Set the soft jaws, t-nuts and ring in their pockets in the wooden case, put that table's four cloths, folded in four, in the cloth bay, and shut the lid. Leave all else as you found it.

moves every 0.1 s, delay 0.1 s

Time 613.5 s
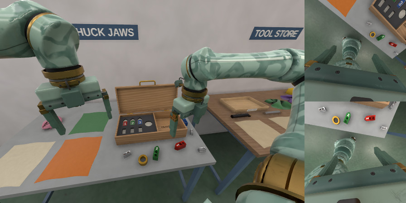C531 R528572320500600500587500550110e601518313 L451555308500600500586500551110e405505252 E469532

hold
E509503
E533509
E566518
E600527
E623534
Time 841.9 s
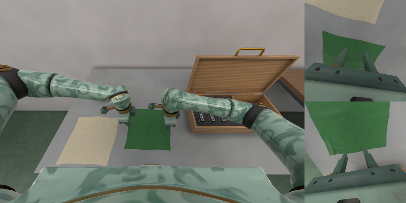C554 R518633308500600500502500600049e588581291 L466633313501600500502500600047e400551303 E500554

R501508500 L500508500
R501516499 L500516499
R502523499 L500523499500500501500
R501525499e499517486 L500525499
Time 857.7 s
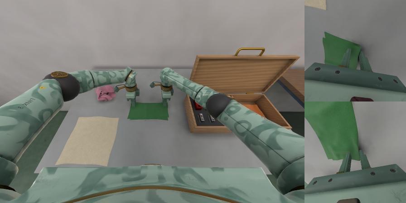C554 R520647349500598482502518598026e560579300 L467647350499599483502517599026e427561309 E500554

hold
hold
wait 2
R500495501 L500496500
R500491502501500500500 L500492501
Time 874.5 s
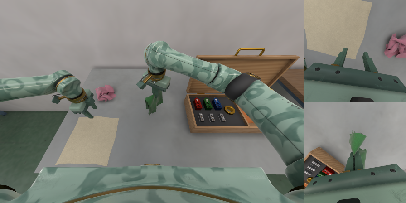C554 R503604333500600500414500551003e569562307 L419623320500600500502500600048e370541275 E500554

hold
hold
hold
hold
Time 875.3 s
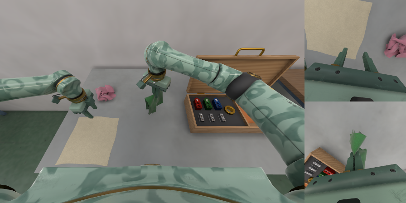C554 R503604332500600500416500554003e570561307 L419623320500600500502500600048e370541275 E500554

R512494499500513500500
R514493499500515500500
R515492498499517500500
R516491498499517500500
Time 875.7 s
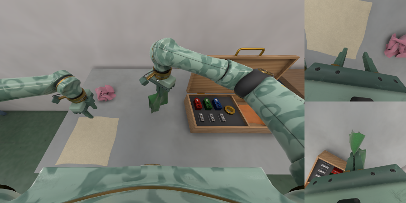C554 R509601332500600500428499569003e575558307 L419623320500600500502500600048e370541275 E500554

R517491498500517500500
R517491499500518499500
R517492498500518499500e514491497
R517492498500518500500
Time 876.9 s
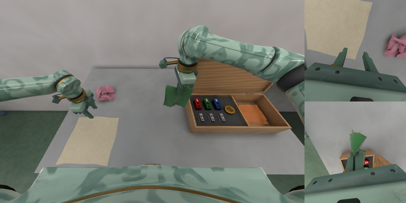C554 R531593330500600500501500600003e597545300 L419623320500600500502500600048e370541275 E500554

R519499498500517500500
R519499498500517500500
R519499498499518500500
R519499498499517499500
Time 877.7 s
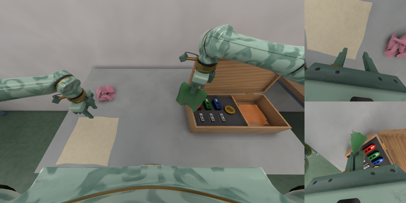C554 R547593329500600499550500587003e609542292 L418623320500600500502500600048e370541275 E500554

R518499499500517500500
R519499498500517500500
R520499498500517500500
R521499499500517500500
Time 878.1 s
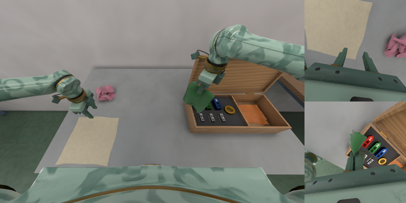C554 R556592328500600500570500571003e615540286 L419623320500600500502500600048e370541275 E500554

R522500499500517500500
R522501499500518500500
R523501499500518499500
R523500499500517499500
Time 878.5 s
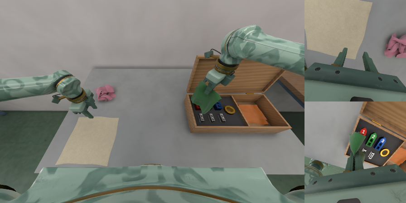C554 R565593328500600500586500551003e620539281 L418623320500600500502500600048e370541275 E500554

R523500499500517500500
R523500499500518500500
R523500499500518500500
R523500499500517500500
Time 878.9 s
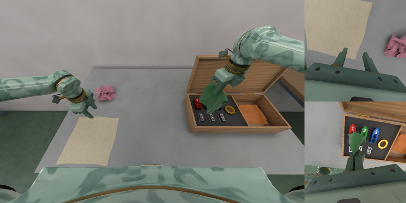C554 R575593328500600499596500527003e624539275 L418623320500600500502500600048e370541275 E500554

R523501499500517500500
R525502499500518500500
R526503499500517500500
R529506499500511500500
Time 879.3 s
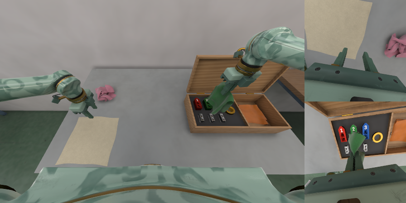C554 R585594327500600499600500502003e627539268 L418623320500600500502500600048e370541275 E500554

R532509499
R535512499
R534514500
R533515500
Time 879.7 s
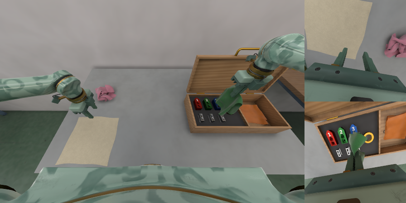C554 R599599327500600499600500499003e630541262 L418623320500600500502500600048e370541275 E500554

R531516500
R530517499
R528517499
R528518500
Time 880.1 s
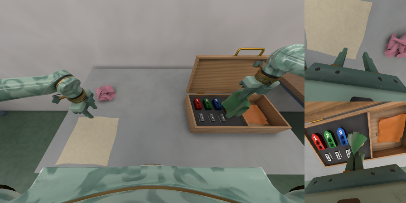C554 R611605327500600499600500499003e632542259 L418623320500600500502500600048e370541275 E500554

R526518500
R526518500
R526517500
R525516499
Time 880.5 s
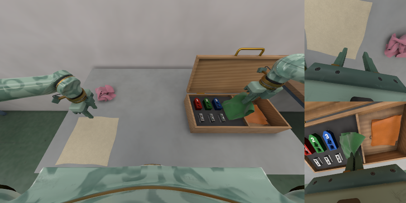C554 R623614327500600499600500499003e632544257 L418623320500600500502500600048e370541275 E500554

R523514499
R522513500
R522513500
R522513500
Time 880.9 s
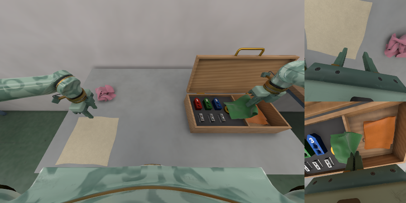C554 R632619326500600499600500499003e632546257 L418623320500600500502500600048e370541275 E500554

R522513500
R522513500
R522513500
R522513500
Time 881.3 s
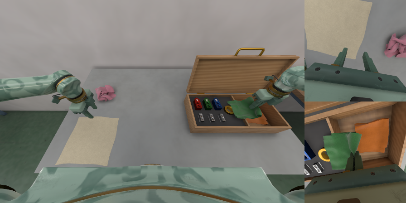C554 R642626326500600499600500499003e631549259 L418623320500600500502500600048e370541275 E500554

R521513500
R521514500
R521514500
R520515500
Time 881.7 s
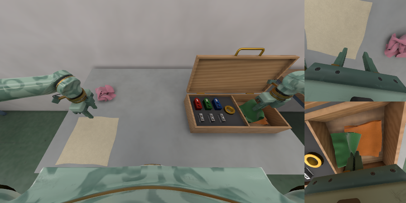C554 R651632326500600499600500499003e629552262 L418623320500600500502500600048e370541275 E500554

R520515500
R519514500
R518513500
R515511500
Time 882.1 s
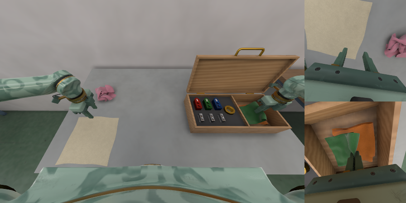C554 R658638326499600499600501499003e626556267 L418623320500600500502500600048e370541275 E500554

R512508501
R507504501
R503501500
hold
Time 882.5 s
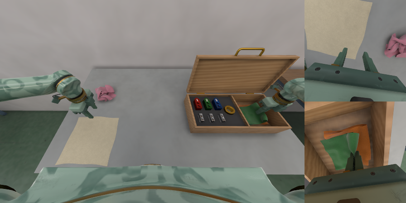C554 R662641326499600499600501499003e622560272 L418623320500600500502500600048e370541275 E500554

hold
hold
R503502500
R506503500
R504503500
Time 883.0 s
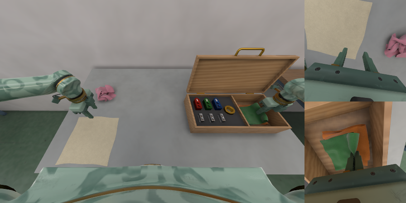C554 R663642326500600499600500499003e621560273 L418623320500600500502500600048e370541275 E500554

hold
hold
hold
hold
R500499500500501500527
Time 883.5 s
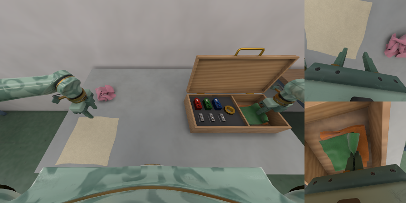C554 R664642326500600499600500499003e619562276 L418623320500600500502500600048e370541275 E500554

hold
hold
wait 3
R500496500
R500492500501499500500
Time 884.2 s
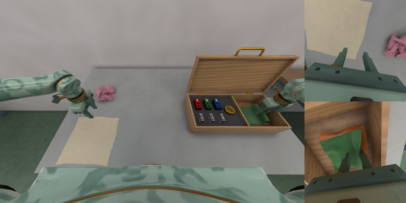C554 R664642326500600499600500498030e619562276 L418623320500600500502500600048e370541275 E500554

R500489499
R500487498
R499484499
R499482500e509485492
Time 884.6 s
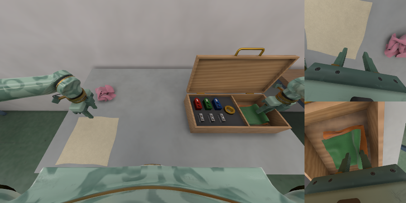C554 R664637326500600500600500499030e624557271 L418623320500600500502500600048e370541275 E500554

R498481500e509484491
R497480499e508487489
R496480499
R495481499
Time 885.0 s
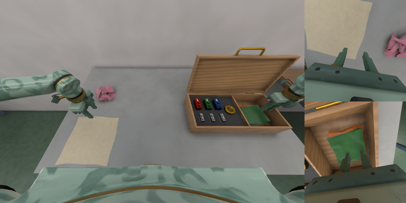C554 R663630326500600500600500499030e627552267 L418622320500600499502501600048e369541274 E500554

R495484499500500500500
R495486499
R497492499
hold
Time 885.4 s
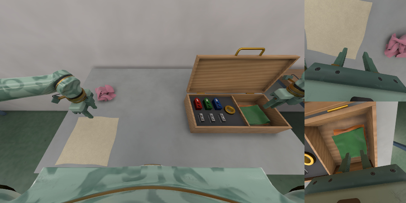C554 R661623326500600500600500499030e629549263 L418623320500600500502500600048e370541275 E500554

R500499500
hold
B500501500
B500508500
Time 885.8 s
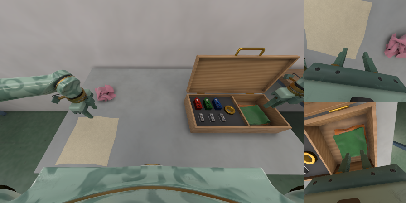C554 R661622326500600500600500499030e629548263 L418623320500600500502500600048e369541275 E500554

B499520500
B498533499
B498542499
B498545499
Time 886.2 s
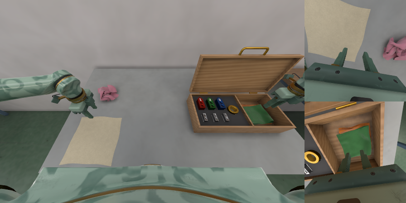C554 R661622326500600500600500499030e626549263 L418622320500600500502500600048e367541274 E500554

R500500500 B499542500
B499533500
B499520500
hold
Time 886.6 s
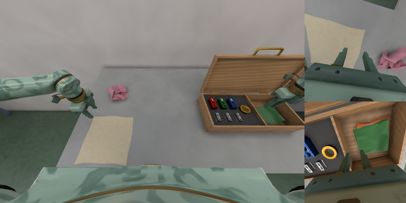C554 R661622326500600500600500499030e630549263 L419623320500600500502500600048e370541274 E500554

hold
hold
hold
hold
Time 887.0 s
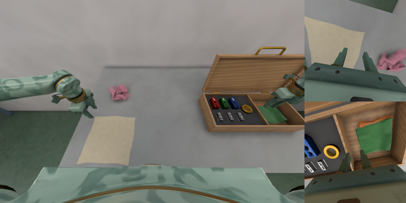C554 R661622326500600500600500499030e629549263 L418622320500600500502500600048e369541274 E500554

hold
hold
R491498498500499500500 L500500498
R479496497500498500503 L499501497
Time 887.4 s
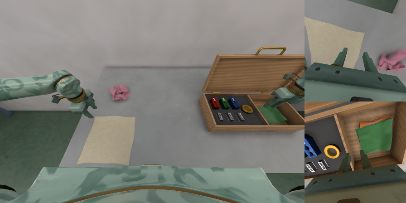C554 R661622326500600500600500499030e629548262 L418623320500600500502500600048e369541274 E500554

R471493495500496500500 L498502495
R466493495500495500500 L498502495
R460493495500494501500 L498502494
R456492494500494501504 L497502494
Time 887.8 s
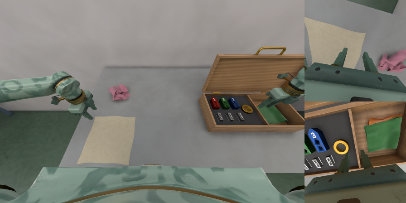C554 R650620325501600500600499504033e632546257 L418623319500600500502500600048e369541274 E500554

R453492493499493501500 L497503493
R453493493499492501500 L497503493
R451495493500491501500 L498503493
R452496492500490500503 L498502493
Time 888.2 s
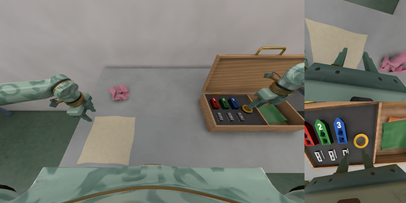C554 R629617322500600500599500515037e633544252 L417625316500600500502500600048e368542271 E500554

R451497491499489500500 L497502493
R452497492499489501500 L497503493
R451498492500490501500 L498503493
R452499492500490501503 L498502493
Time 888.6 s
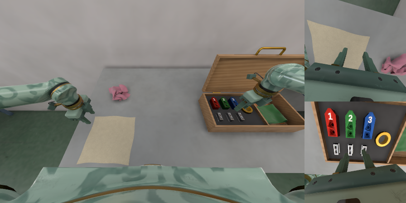C554 R611616320501600500596499529040e633545253 L416626313500600500502500600048e367542269 E500554

R452498492500489501500e495501515 L497502493
R452498492499489501500e493500520 L497503494
R452498492499490500500 L498503494
R452500491500489500500 L498503493
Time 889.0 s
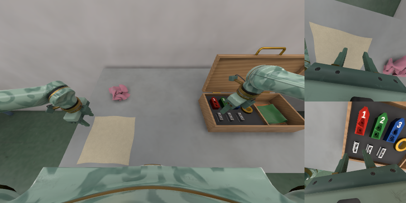C554 R588615317500600500589500545043e630546261 L415627310500600500502500600048e365543267 E500554

R452501491500488500500 L497502493
R453503490500487501500 L497502493
R453504491500486501500 L498503493
R453505491500486500503 L498503493
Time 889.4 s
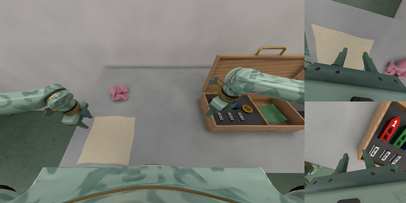C554 R568616313500600500580500560043e624549272 L414628307500600500502500600048e364543264 E500554

R453505491500486500500 L498503493
R453505490500486500500 L497503493501500500500
R454505490500486501500 L498503494
R453505490500485501500 L499503494
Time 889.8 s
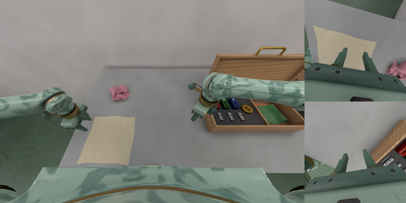C554 R550618310501600500568499573046e616552283 L413629305500600500502500600048e364543262 E500554

R453505491500486500500 L499505495
R453505491500486500500 L498506495
R453505491500486500500 L499506496
R453506491500486501503 L500505496
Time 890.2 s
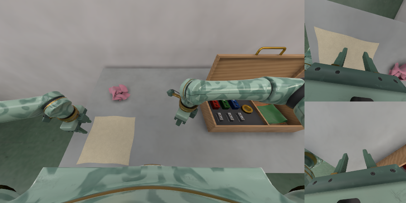C554 R530620307501600500552500586046e601555296 L412632303500600500502500600048e363544261 E500554

R453506491500486501500 L500506496
R454506490500486501500 L499506496
R456506491500486500500 L499506496
R458507491500487500500 L499506496
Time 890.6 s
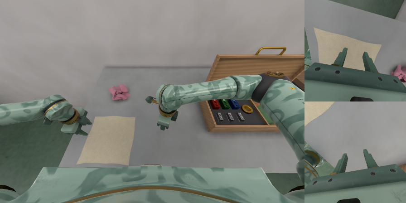C554 R510623303500600500533500594049e582559304 L412634301500600500502500600048e363545260 E500554

R461509492500490501500 L500506496
R464511492500493501500 L500506495
R468512493501494501500e468515497 L500506496
R469513493501494501500 L499506496
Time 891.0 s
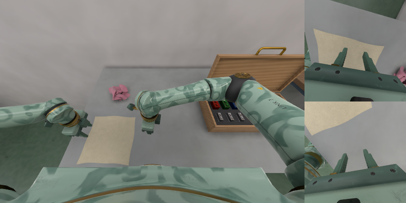C554 R492627299501600500517500599049e562564306 L412637299500600500502500600048e363546260 E500554

R470514493500494501500 L499506496
R470514492500494500500 L500506496
R470514493500494500500 L500506496
R472514494501494501500 L500506496
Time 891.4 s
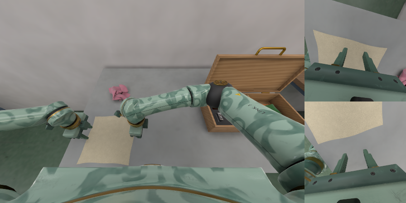C554 R479634296501600500508500600049e548570304 L411640298500600500502500600048e363547260 E500554

R475514494501495501500 L499506496
R479515495500497501500 L500505496
R484515497 L500505496
R487513498 L500504497
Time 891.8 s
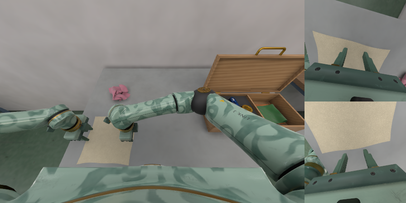C554 R468640294500600499502501600049e539574300 L411643297500600501502499600048e363548260 E500554

R490511498 L500504497
R494509499501499500500 L500503497
R497506499
hold
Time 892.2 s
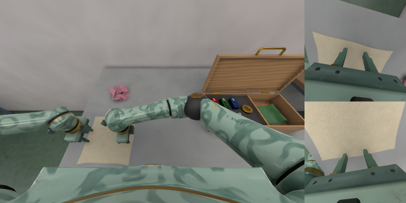C554 R465644294500600500501500600049e536576298 L411644296500600500502500600048e364548260 E500554

hold
hold
R500505500500501501500 L500506500
R500511500 L500512499
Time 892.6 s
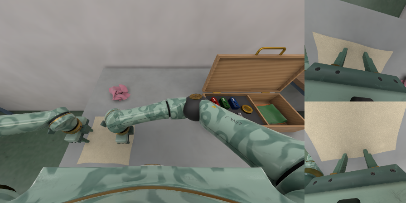C554 R464646294500600500501500600049e536577298 L411645296500600501502499600048e364548261 E500554

R500512499 L500513499
R500509499 L501510500
R500507499 L501507500
R500506500 L500505499
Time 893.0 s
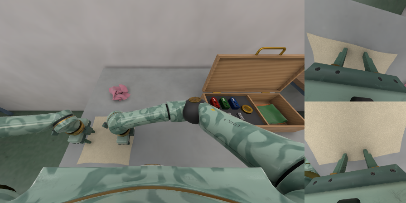C554 R464650294499600500502500600049e536579296 L411650296500600500502500600048e365550263 E500554

R500504500500501500497 L500505499
R500504500500501500490 L500505499499499500492
R500504501501500500494
R501504501501500500503 L500505499500500499500
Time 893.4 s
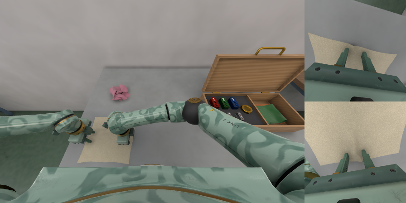C554 R464650294499600500502500600040e535579296 L411650296499600500501500600040e365551263 E500554

hold
R501504500500500500493 L499505499500500500495
hold
hold
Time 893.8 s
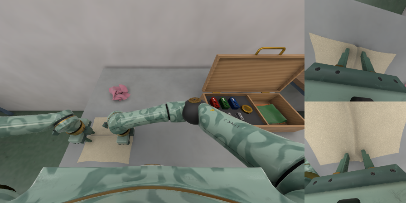C554 R464650294499600500502500600035e535580296 L411650296499600500501500600036e364551263 E500554

hold
R501504501501500500494 L499505499500500499493
hold
R500504501500500500494 L499505500500500500494
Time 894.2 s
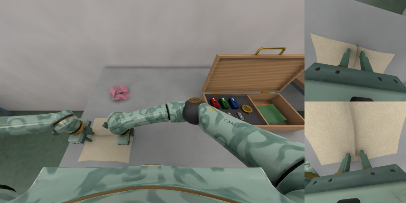C554 R464650294499600500502500600029e535580296 L411650296500600500501500600029e364550263 E500554

hold
R501504501501500500493 L499505500500500500493
hold
R501504501500500499494 L499505500500500499494
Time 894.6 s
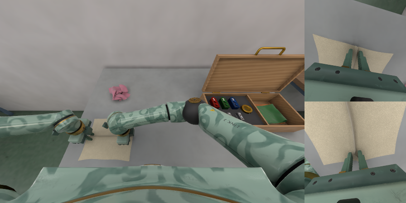C554 R464650294499600500502500600017e535580296 L411650296500600500501500600018e365551263 E500554

hold
R501504502500500500494 L499505499500500500494
R501504502501500500494 L499505499500500500494
hold
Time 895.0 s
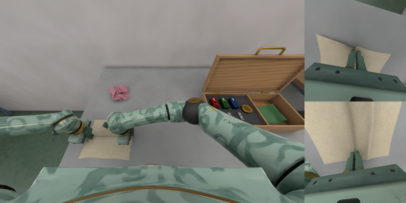C554 R464650294499600500502500600004e535579296 L411650296500600500502500600006e364550263 E500554

L499505500
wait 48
R501499501 L499500500
R501494501 L499495500
R500488500 L500489500500500500495
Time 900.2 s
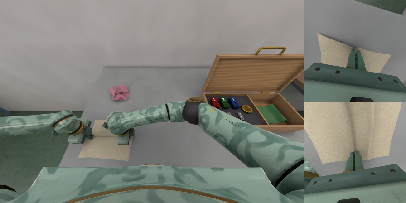C554 R465649294500600500502500600003e536579296 L411649295500600500501500600004e364550262 E500554

R500484499 L500484499
R501481499 L500480499
R501479500 L500478500
R501477500 L501478500
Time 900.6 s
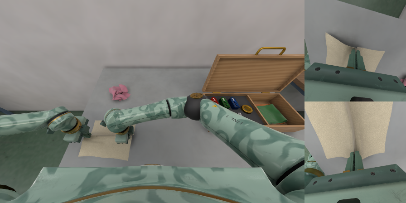C554 R465641294499600501502499600003e536575299 L411641295500600500502500600002e363547258 E500554

R501476499 L501477500
R501475499 L501475500
R501474500 L501474500
R504475500 L503475499
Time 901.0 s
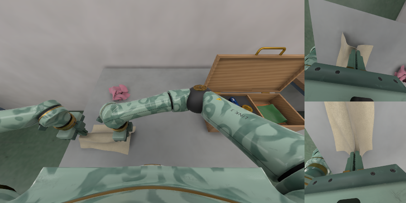C554 R465631294499600500502500600003e537568302 L411631295500600500502500600002e361544254 E500554

R507476500e506487507 L506476499
R511478500 L511477499
R516479501 L516479500
R521482500 L520482499e504494516
